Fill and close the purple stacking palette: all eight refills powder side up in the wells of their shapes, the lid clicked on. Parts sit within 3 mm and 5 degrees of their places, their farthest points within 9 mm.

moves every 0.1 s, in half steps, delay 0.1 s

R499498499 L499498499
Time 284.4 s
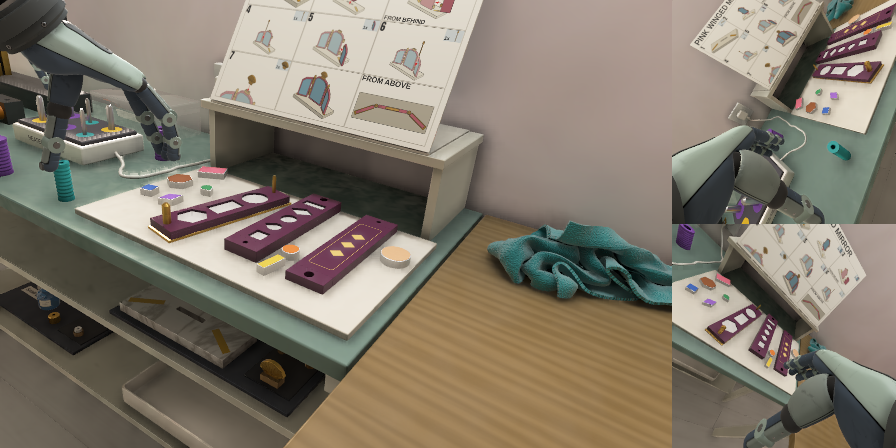C526 R449539356499600499577501564081t513490603i518589604m503590605r489590602e423482274 L381541430500600500423500436080t513510603i518411604m503411605r489410602e332469357

B501500504
B504499515
B508498529
L499502501 B511497542
B514497554
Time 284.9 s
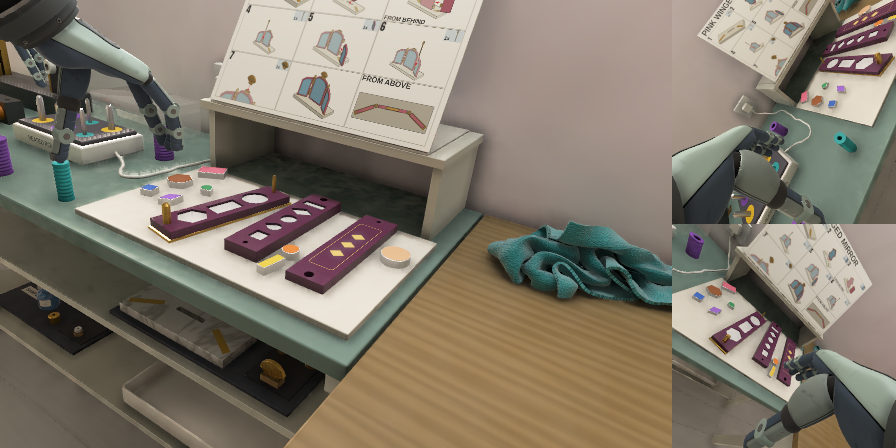C526 R447539364499600499573501568081t513490603i518589604m503590605r489590602e426482279 L375541434500600500427500431080t513510603i518411604m503411605r489410602e331469358

B517497563
B518496568
B518496570
B518496570
B518497567
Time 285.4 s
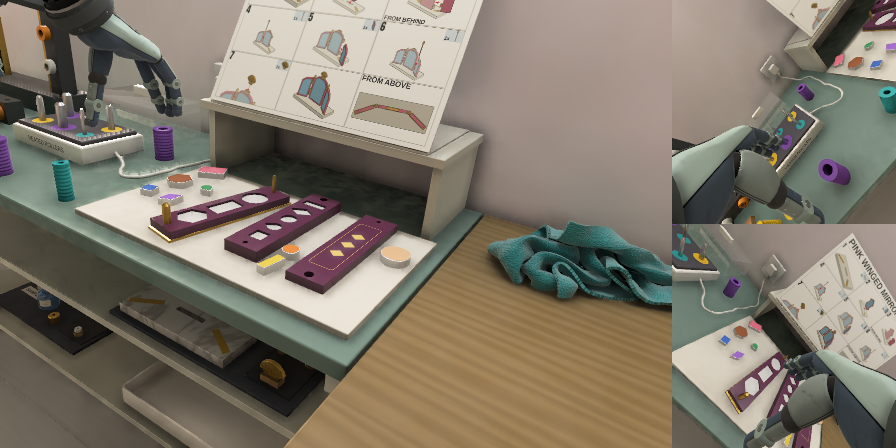C526 R438539397500600499554501584081t513490603i518589604m503590605r489590602e437482309 L350541448500600500447500415080t513510603i518411604m503411605r489410602e327469362

B516497560
B513497550
B510498539
B507499526
B503499512
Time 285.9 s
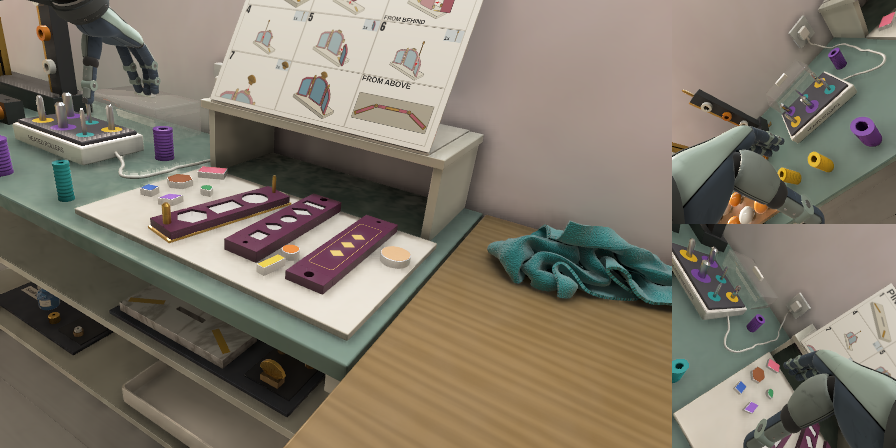C526 R424539421500600499536501593081t513490603i518589604m503590605r489590602e441482336 L328541453500600500465500406080t513510603i518411604m503411605r489410602e322469365

hold
hold
hold
hold
hold
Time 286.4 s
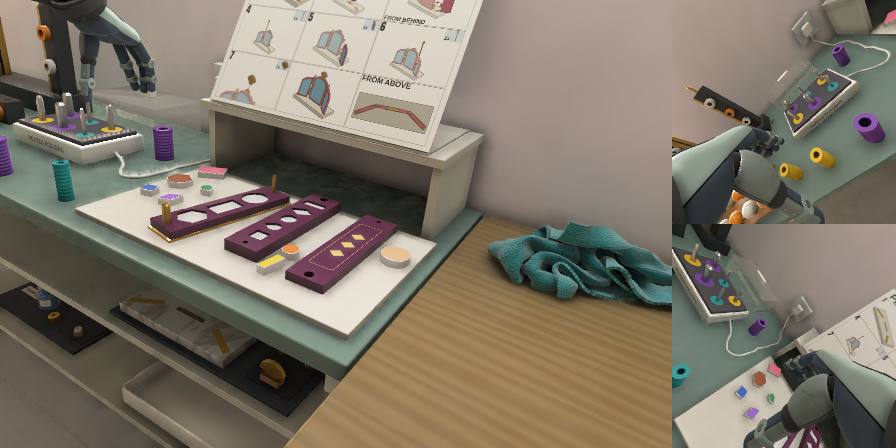C526 R423539422500600499535501594081t513490603i518589604m503590605r489590602e441482339 L327541453500600500466500406080t513510603i518411604m503410605r489410602e321469365

hold
Ri501500500r500487501
Ri502500500m501500500r500463494
Rm502500500r502447471
Rr502459456
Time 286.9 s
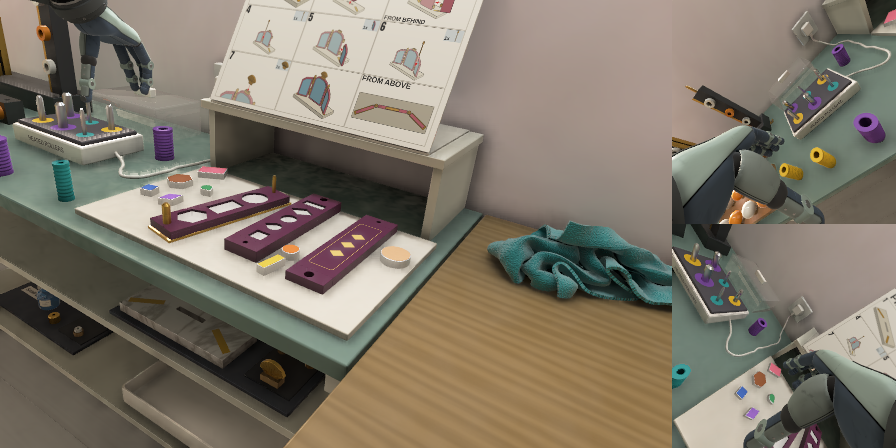C526 R423539422500600499535501594081t513490603i519589604m504590605r489564601e441482339 L327541453500600500466500406080t513510603i518411604m503411605r489410602e321469365

Rr502483463
Rr501497482
Rr500499494
Rt500501500i500496501m500499500r500500496
R503504503501506501500t500504501i500493501m500496500r500500497
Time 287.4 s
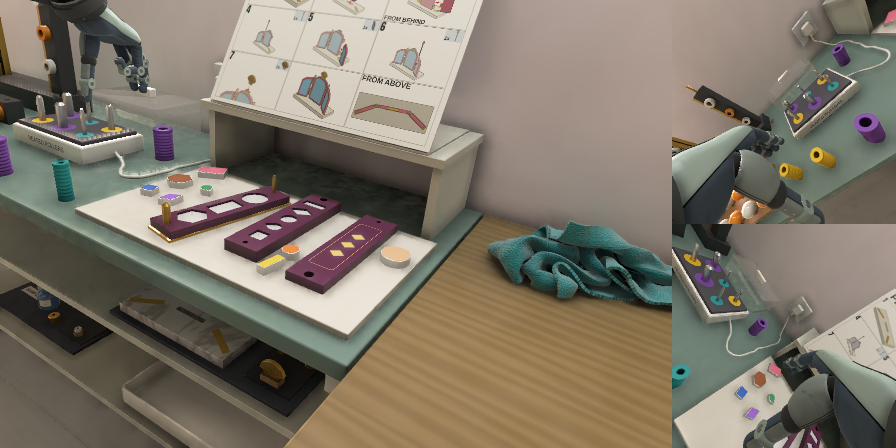C526 R423539422500600499535501594081t513489603i520589604m505590605r492533558e441482339 L327541453500600500466500406080t513510603i518411604m503411605r489410602e321469365

R509510511501514501500t500507501i500490501m500492500
R519524527502528504500t500508501i500490500m500490500
R531538544505542510500t500507500i500496500m500489500
R541550556508558512500t500505500i500496500m500495500
R551560567509570511500t500505500m500496500
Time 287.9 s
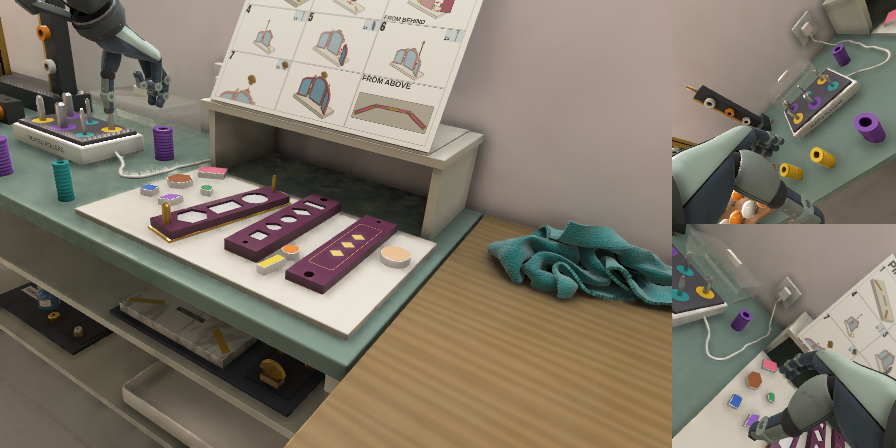C526 R428546430494600502558501581065t513499604i520577605m505577605r492534555e439484346 L327541453500600500466500406080t513510603i518411604m503411605r489410602e321469365

R552564571512574511500i500498500
R552566571513574509500t500512500i500495500m500494499r500500499e447546592
R549566568514572505500t500502500i501500500m500499500r500501500e436558593
R545562564516568503500i500501500r500500501e430572590
R537556552513556504500i500502500r500500501e438578576
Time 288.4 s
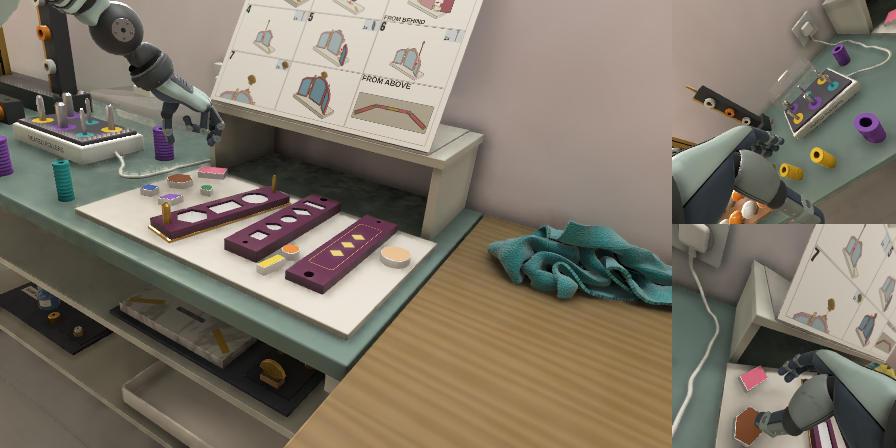C526 R443565450494598518597502524053t513507605i520573606m505573605r492534555e427495370 L327542453500600500466500406080t513510603i518411604m503411605r489410602e321469365

R526546537510540501500
R517532520506524500500
R506518508504510498500
R501506501
R500502497
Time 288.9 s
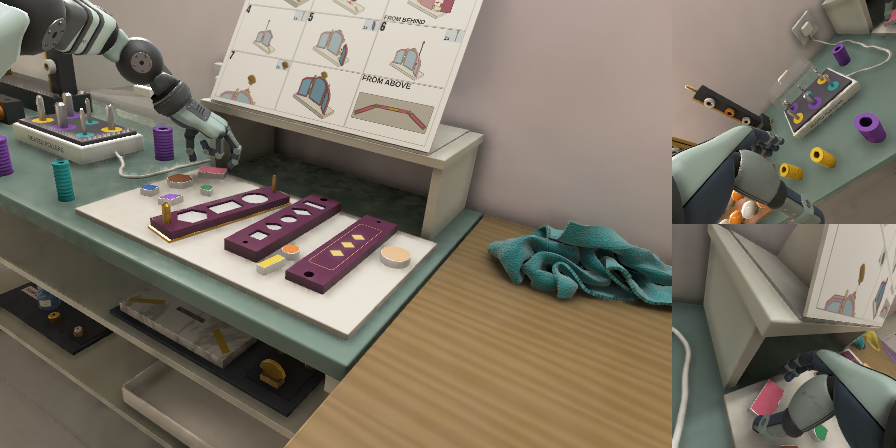C526 R449574458499597526600501497057t513505604i520574606m505574605r492534556e416511383 L327542453500600500466500406080t513510603i518411604m503411605r489410602e321469365

R500500497500500500500
hold
hold
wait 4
R500498494
hold
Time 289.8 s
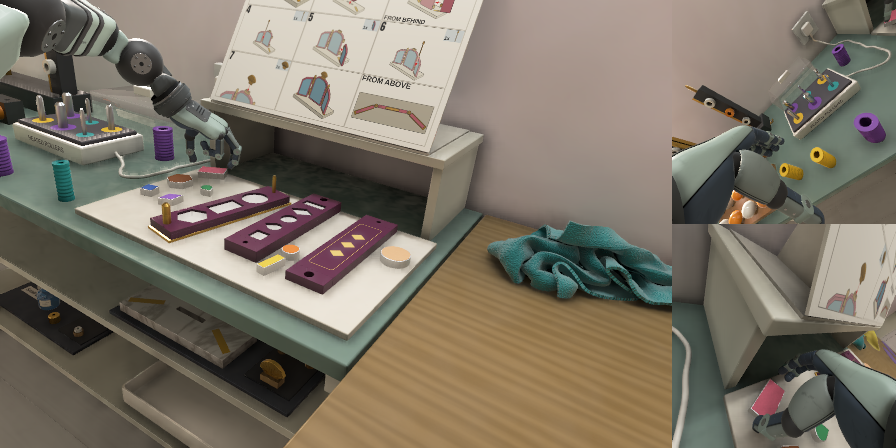C526 R449575458500597526600501497057t513504604i520574606m505574605r492534556e415512384 L327541453500600500466500406080t513510603i518411604m503411605r489410602e321469365

hold
hold
R500504497500502500500
R500510497499502499500
R500518497
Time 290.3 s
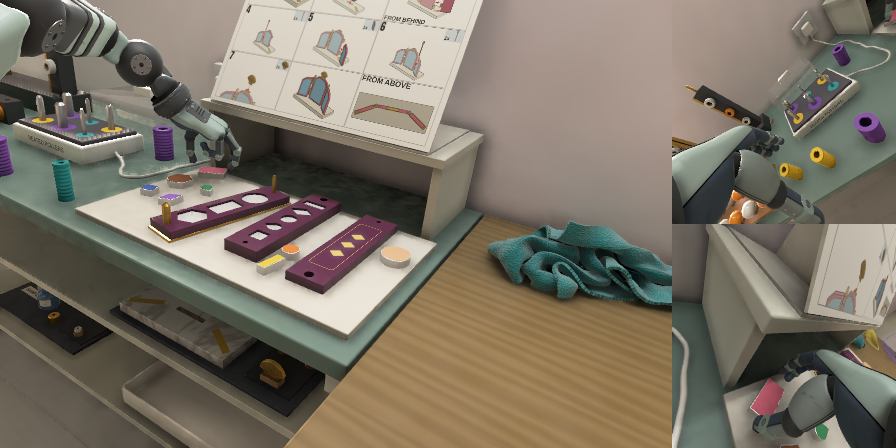C526 R449575458500597526600501496057t513504604i520574606m505574605r492534556e416512384 L327541453500600500466500406080t513510603i518411604m503411605r489410602e321469365

R500520497t500502500i500499500m500498500
R500514497t500501500i500501500m500499500
R500506497t500506500i500498500m500497500r500500499
R500502497t500501500i500499500m500499500
Rt500504500i500496500m500496500
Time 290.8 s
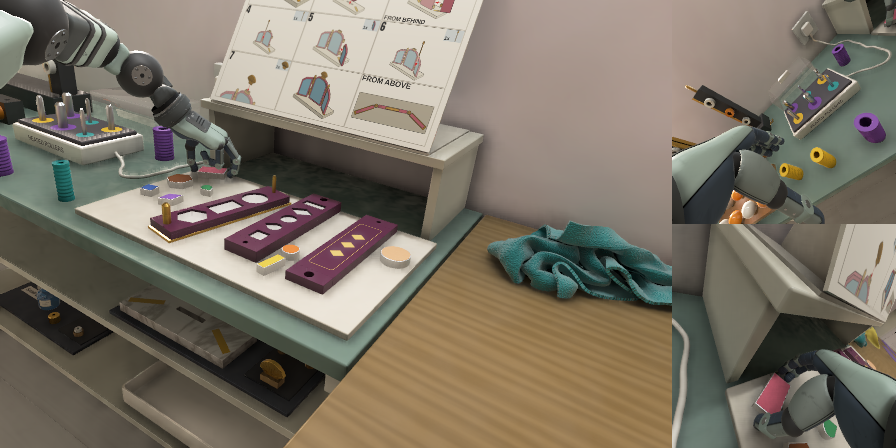C526 R449579458500597525600501496055t513506604i520574606m505573605r492534556e416514385 L327542453500600500466500406080t513510603i518411604m503411605r489410602e321469365

Rt500505500i500493500m500495500
Ri500490500m500495500r500500501
Rt500504500i500496500m500495500
Rt500502500i500500499m500499500
Rt500508499i500499499m500498499r500500498
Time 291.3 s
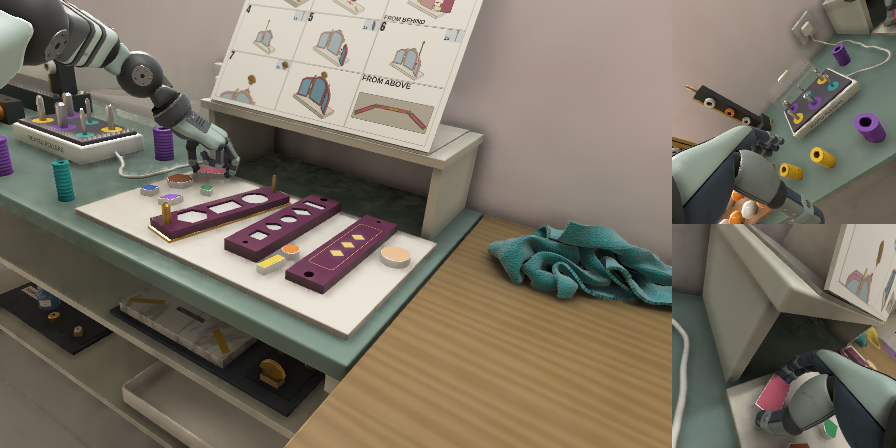C526 R449579458500597525600501496045t513510605i520567606m505568605r492534556e416514385 L327541453500600500466500406080t513510603i518411604m503411605r489410602e321469365

Rt500513499i500496500m500496499
Ri499495500m500495499r500500497
Rt501513499i499493500m500493499
R500494497i499492499r500500498
R500488494t501512498r500500498
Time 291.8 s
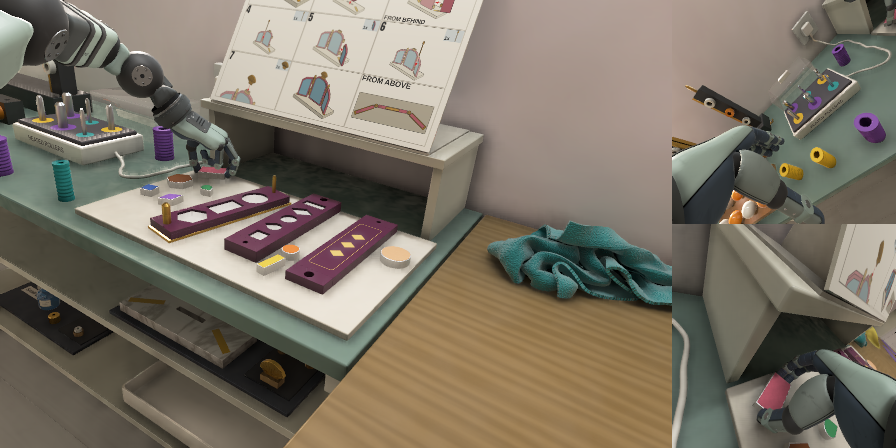C526 R449579458500597525600501496044t513512605i520568605m505568605r492534553e416514385 L327541453500600500466500406080t513510603i518411604m503411605r489410602e321469365

R504476487500494500500i500493499r500500498
R510468474497486500500
R518466449496474499500r500500498
R527468428497460497500e601436416
R532476410497448497500e623450390
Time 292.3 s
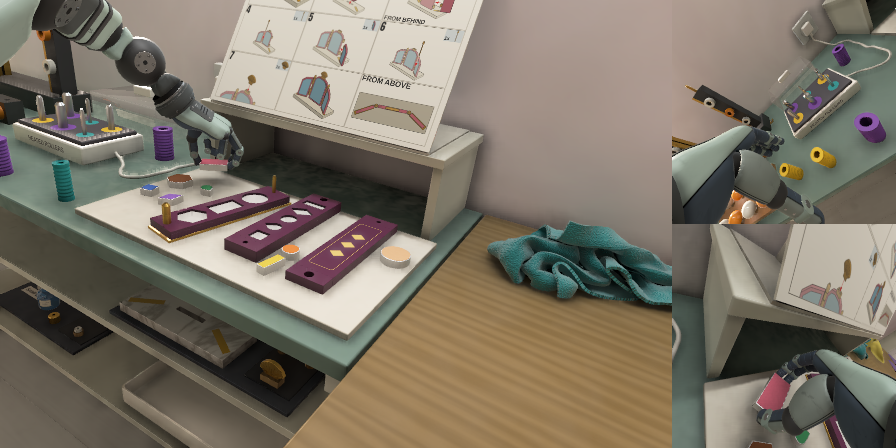C526 R452572450497597523599500512044t513511604i520567605m505567605r492534550e424504377 L327542453500600500466500406080t513510603i518411604m503411605r489410602e321469365

R537488399497440497500r500501498
R537498396497440495500
R534506399497442495500
R525512418497452497500
R516516440499466499500r500501499
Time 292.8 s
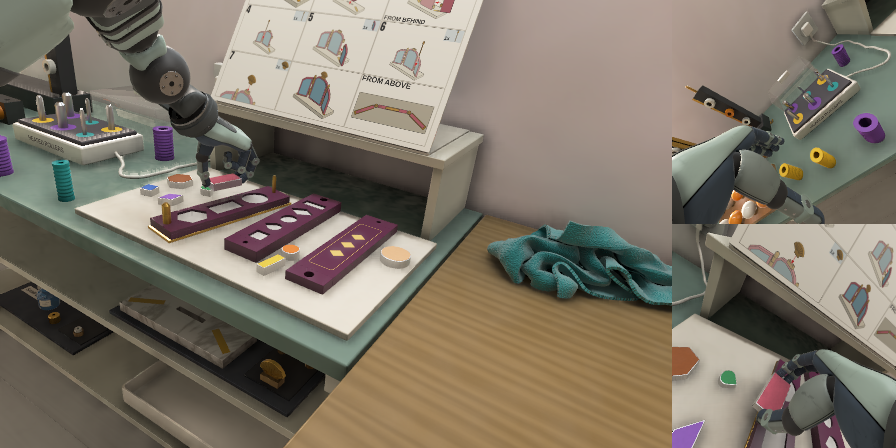C526 R461571423490598517579497562044t513511604i520567605m505567605r492535548e454497341 L327541453500600500466500406080t513510603i518411604m503411605r489410602e321469365

R509512465499480499500
R503506484499490499500
hold
R499500499
hold
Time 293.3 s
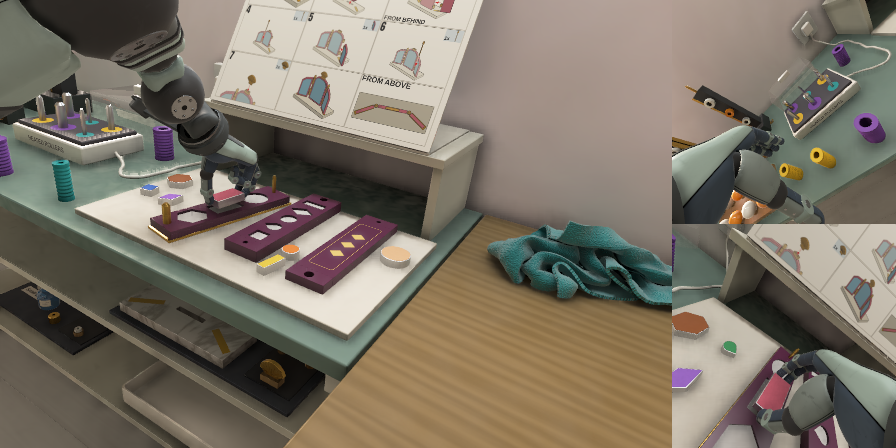C526 R463573417488598515569497572044t513511604i520567605m505567605r492536547e462502329 L327541453500600500466500406080t513510603i518411604m503411605r489410602e321469365

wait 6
R496498499
hold
hold
Rt502513499
hold
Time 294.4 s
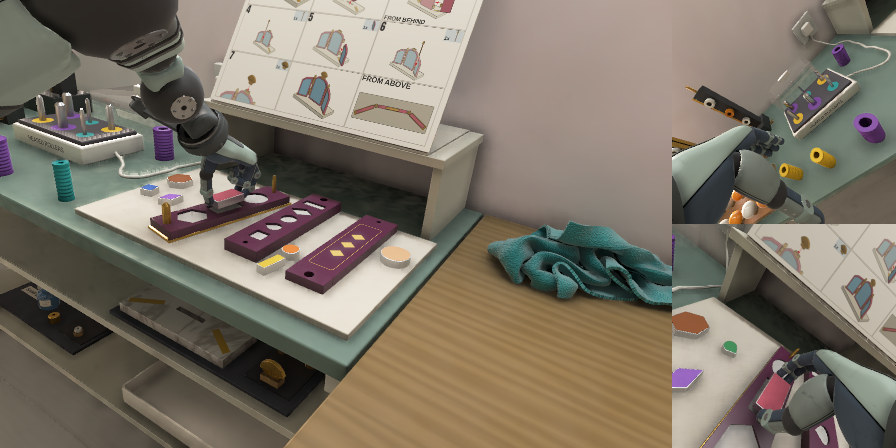C526 R462574417488598515570497572044t513511604i520567605m505567605r492536547e462501329 L327541453500600500466500406080t513510603i518411604m503411605r489410602e321469365

hold
R499500499
R499502499500500497500
R499506499
R497506500
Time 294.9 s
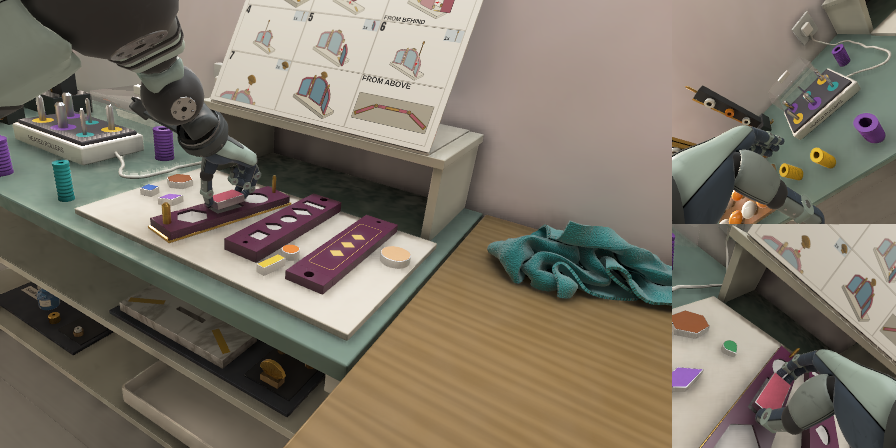C526 R463574417489598515570497572044t514511605i520567605m505567605r492536547e461501329 L327541453500600500466500406080t513510603i518411604m503411605r489410602e321469365

R496504499
R493500499
R496500499500500506500
R500498497502500510500
R501498499502500507500
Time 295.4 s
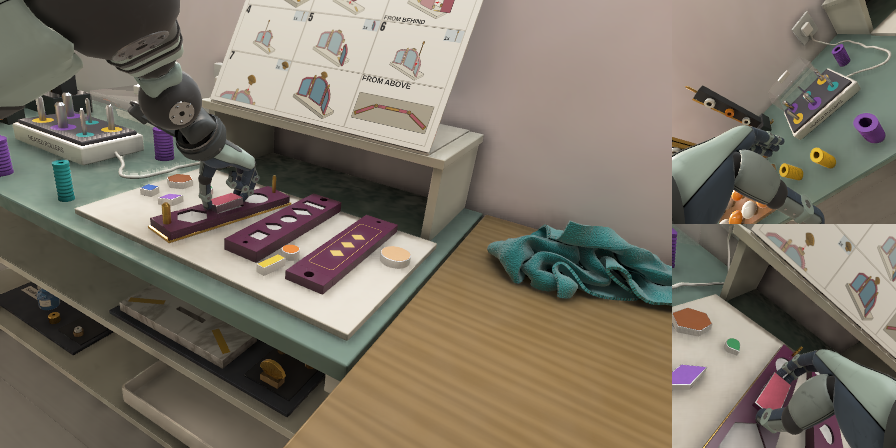C526 R462575417488598515570498572043t514511605i520567605m505567605r492536547e462502329 L327541453500600500466500406080t513510603i518411604m503411605r489410602e321469365

R499498499500500503500
hold
hold
Rt500511499i499495500m500495499
Rt500504500i500498500m500498500
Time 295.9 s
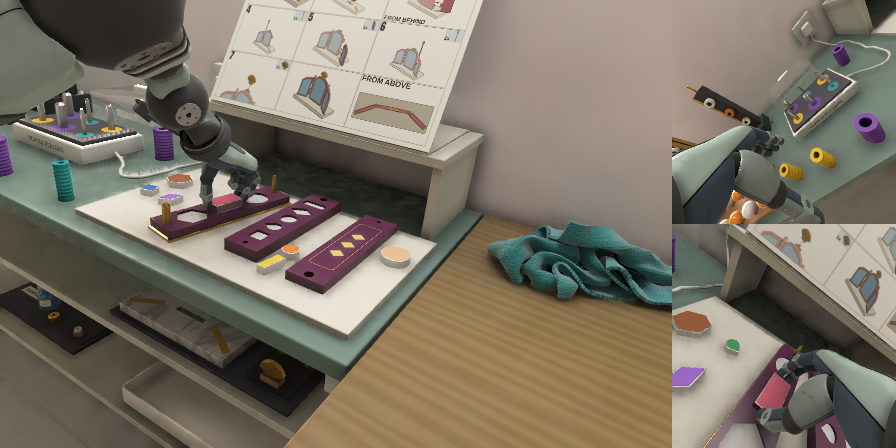C526 R462575417484598515570500572044t514511605i520567605m505567605r492536547e463503328 L327541453500600500466500406080t513510603i518411604m503411605r489410602e321469365

Rt500499500i500501500m500501500
hold
Rt500499500i500501500m500501500
Ri500501500m500501500
Rt500497500i500503500m500503500
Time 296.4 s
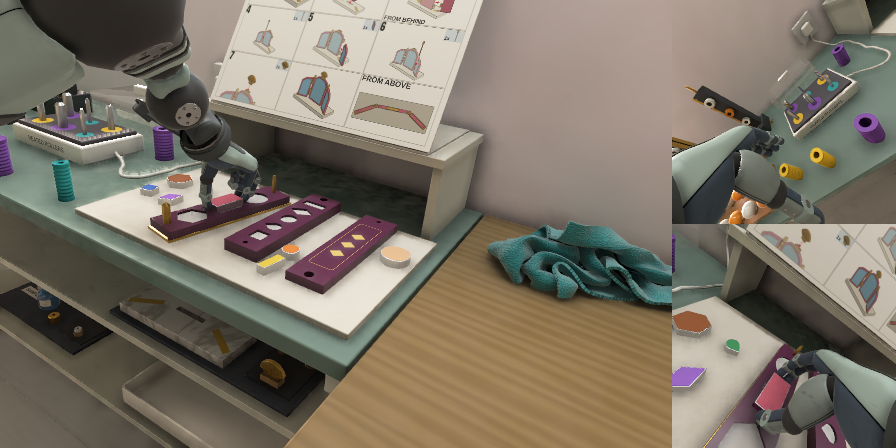C526 R462575417484598516570500572047t514509605i520569605m505569605r492536547e463503328 L327541453500600500466500406080t513510603i518411604m503411605r489410602e321469365

Rt500496500i500504500m500504500r500499502
R499494499r500499504
R497488500t499498500r500498506
R492482506499496499500r500499505
R483478517497488497500i500498500m500498500r500499505
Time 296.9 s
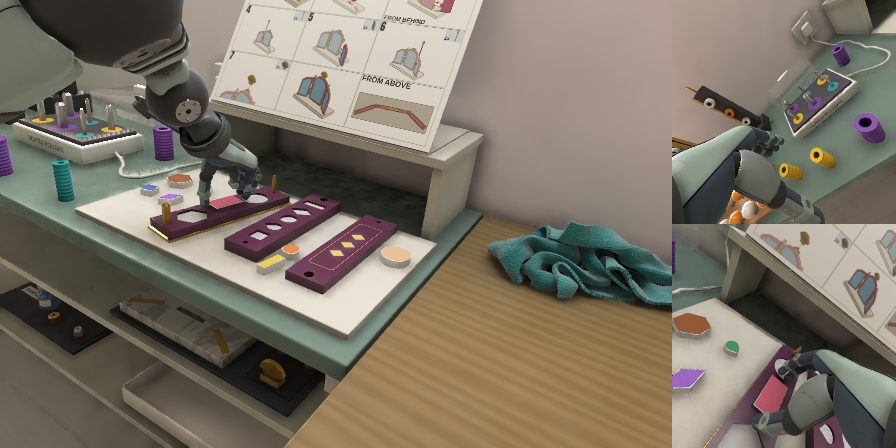C526 R462574417484598515569500572055t513506605i520573605m505573605r492534552e462503328 L327541453500600500466500406080t513510603i518411604m503411605r489410602e321469365

R469482532495476493500t500499500i500499500m500499500r500500503
R455490548494464492500t500504500i500497500m500498500r500500501
R441496563492454488500t500500499i500499500r500500501e475492564
R432498570492448485500t500503500i500499500
R430502572492446485500t500502500i500497500m500497500
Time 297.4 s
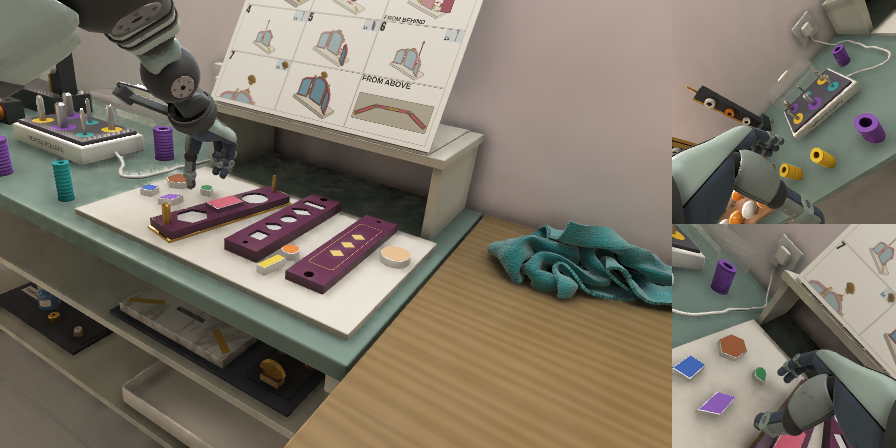C526 R451571430489599505543500590052t513507605i520571605m505571605r492534555e457499338 L327541453500600500466500406080t513510603i518411604m503411605r489410602e321469365

R436504566495450485500t500501500i500499500m500499500
R448508550498460487500t500501500
R462512533500472492500i500501500
R480512520501484496500
R492506509501494499500
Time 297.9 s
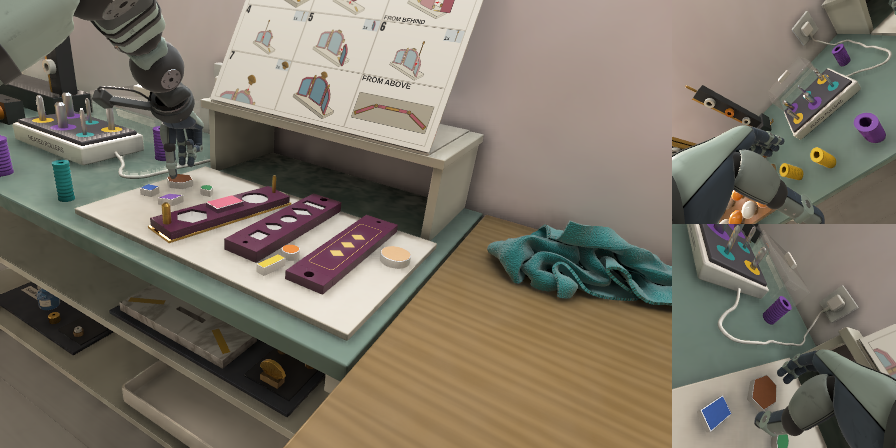C526 R438574444500600499506501600049t513508605i520570605m505570606r492533556e448498355 L327542453500600500466500406080t513510603i518411604m503411605r489410602e321469365

R497502500
R499500499500500500500
hold
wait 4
R499504499
R499510499
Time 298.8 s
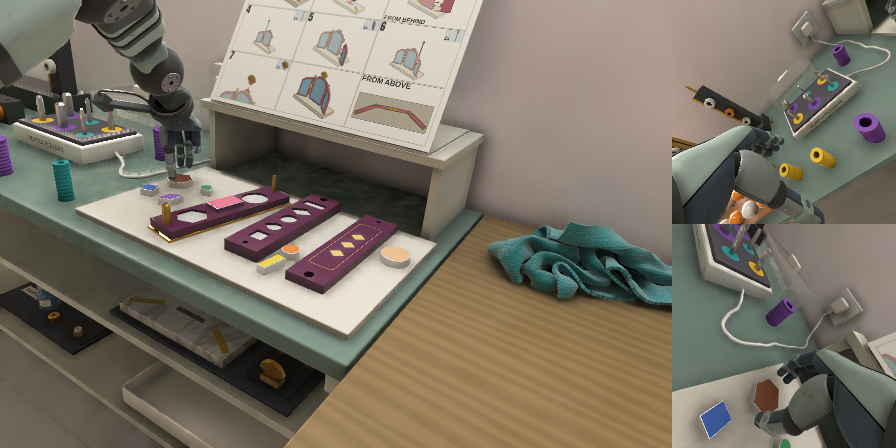C526 R437575445500600499505501600049t513508605i520570605m505570606r492533556e447499357 L327541453500600500466500406080t513510603i518411604m503411605r489410602e321469365

R499516499500498500500
R499518499t500501500i500498500m500498500
R499512499i500499500m500499500
R499506499t500506500i500497500m500497500r500500499
Rt500501500i500499500m500498500
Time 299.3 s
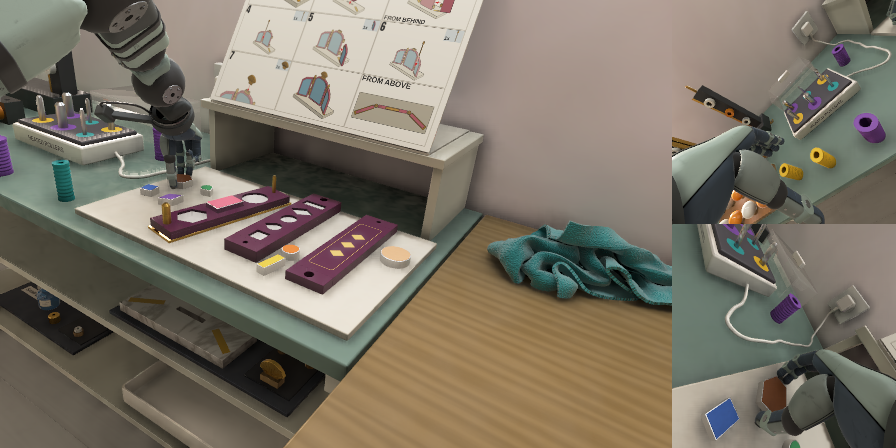C526 R437579445500600499504501600047t513509605i520569605m505569606r492533556e448501358 L327541453500600500466500406080t513510603i518411604m503411605r489410602e321469365

Rt500503500i500496500m500495500
Rt500504500i500495500m500494500
Ri500495500r500500501
Rt500504500i500495500m500494500
Rt499500500i500499500m500499500
Rt500506499i500498500m500497499r500500499
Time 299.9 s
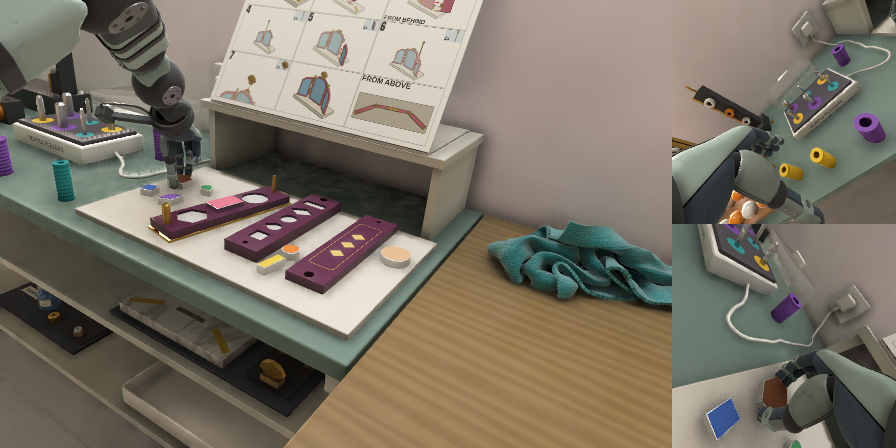C526 R437579445500600499504501600038t513513605i520564605m505563606r492533555e448501358 L327541453500600500466500406080t513510603i518411604m503411605r489410602e321469365

Rt500511498i499497499m500496498r500500497
Rt501514498i499495499m500494498
Rt501512498r500500497
R499492499t501513498i500493499m500492498
R498484496r500500498
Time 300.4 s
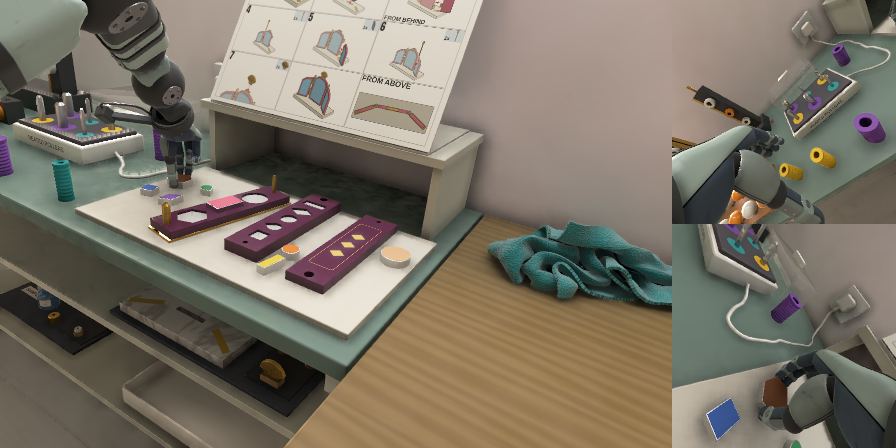C526 R437579445500600499504501600036t513515605i520563605m505563605r492534553e448501358 L327541453500600500466500406080t513510603i518411604m503411605r489410602e321469365

R502470489501494499500r500500498
R509462475501486499500
R517464454501472499500i499494499r500500498
R527472433503460497500e544502429
R536484414504446496500
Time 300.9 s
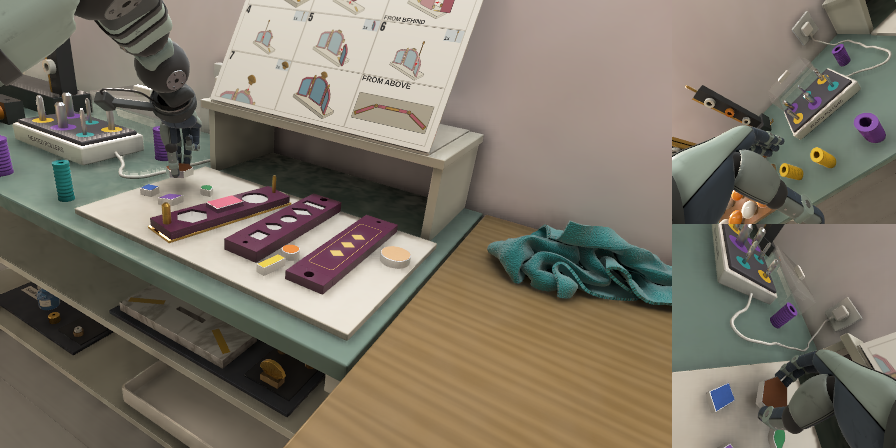C526 R439572439501600499492501600035t513514605i520562605m506562605r492534550e451498350 L327542453500600500466500406080t513510603i518411604m503411605r489410602e321469365

R540496401505438494500r500501498
R538500400505438494500
R534504407504442496500
R527510428503452497500
R520514448503466497500r500501500
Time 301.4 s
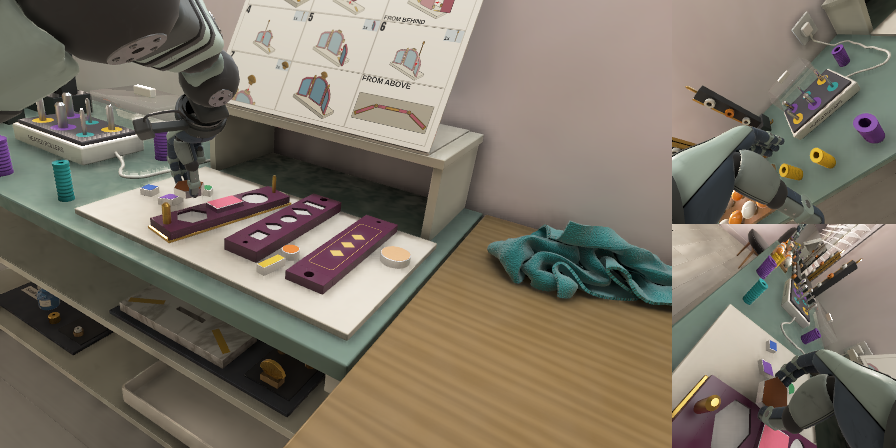C526 R448570417504600506446497584035t513514605i520562605m506562605r492534548e463502325 L327541453500600500466500406080t513510603i518411604m503411605r489410602e321469365

R511512470501480499500
R505506486
R501502496499498499500
hold
R499500499
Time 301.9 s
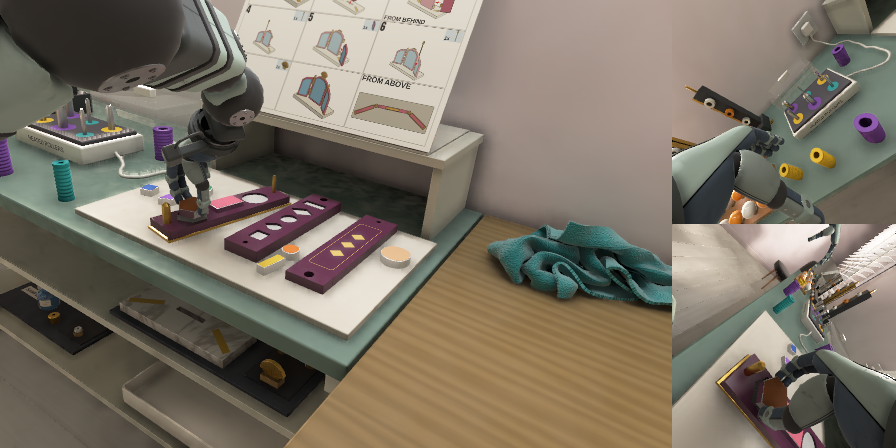C526 R452573407503600508428496569035t513514605i520562605m506562605r492535547e464505321 L327541453500600500466500406080t513510603i518411604m503411605r489410602e321469366

hold
hold
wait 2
R496498499
R496500499
R496500499
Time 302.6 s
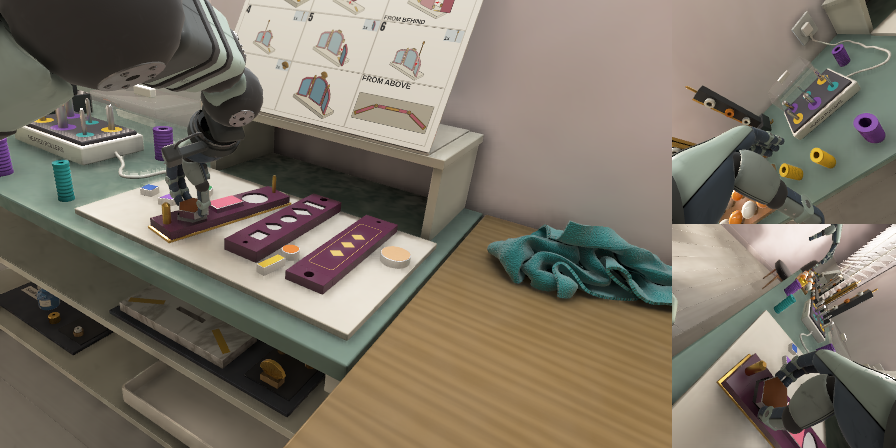C526 R452574407503600508428497569035t513514605i520562605m506562605r492535547e464504321 L327541453500600500466500406080t513510603i518411604m503411605r489410602e321469365

R496500499499498499500
R496500499
R496504499
R497506497
R498502496
